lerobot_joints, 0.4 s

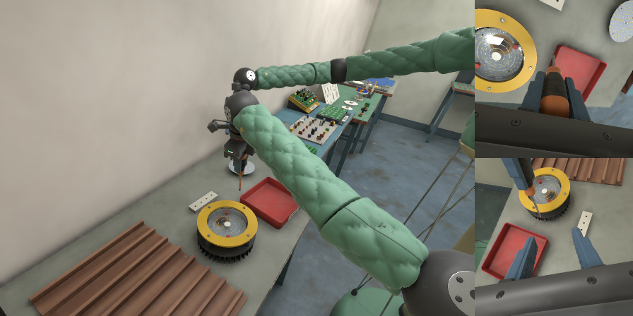R joints 54 51 -61 92 -75 62 121, 834 -241 266, 8 70 -71, 99 -10 0, 50. L joints 58 18 -64 86 69 -90 30, 810 -84 232, -7 -25 -97, -48 -84 25, 27. Torso joints 885. Base. Camera 841 551 658, -2 -85 -53, -100 -3 9
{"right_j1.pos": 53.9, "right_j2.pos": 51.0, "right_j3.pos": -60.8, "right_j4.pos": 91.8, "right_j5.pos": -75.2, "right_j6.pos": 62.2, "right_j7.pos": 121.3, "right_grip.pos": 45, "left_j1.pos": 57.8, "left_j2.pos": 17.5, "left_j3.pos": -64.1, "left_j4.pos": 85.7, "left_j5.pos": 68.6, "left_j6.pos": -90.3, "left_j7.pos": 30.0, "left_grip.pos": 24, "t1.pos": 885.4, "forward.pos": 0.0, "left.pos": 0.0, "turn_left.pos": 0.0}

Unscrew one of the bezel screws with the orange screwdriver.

{"right_j1.pos": 53.9, "right_j2.pos": 51.0, "right_j3.pos": -60.9, "right_j4.pos": 91.7, "right_j5.pos": -75.2, "right_j6.pos": 62.2, "right_j7.pos": 121.3, "right_grip.pos": 45, "left_j1.pos": 61.5, "left_j2.pos": 19.2, "left_j3.pos": -70.5, "left_j4.pos": 90.7, "left_j5.pos": 64.2, "left_j6.pos": -97.1, "left_j7.pos": 24.7, "left_grip.pos": 0, "t1.pos": 885.2, "forward.pos": -0.1, "left.pos": 0.0, "turn_left.pos": 0.0}
